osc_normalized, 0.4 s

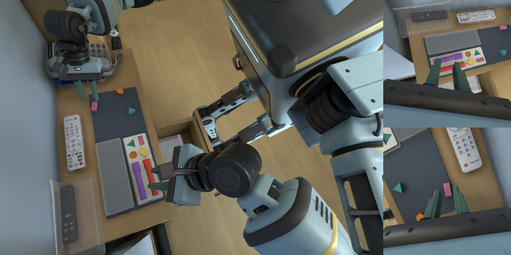R 600 -84 180, 7 37 -93, 99 -16 1, 24. L 467 245 267, 59 -27 -76, -42 -91 0, 25. Base. Camera 478 340 721, -26 -39 -88, -94 32 14

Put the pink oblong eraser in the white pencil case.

[-0.001, 0.029, -0.169, -0.001, -0.001, -0.024, 0.52, 0.000, 0.000, 0.000, 0.000, 0.000, 0.000, 0.55, 0.000, 0.000, 0.000]
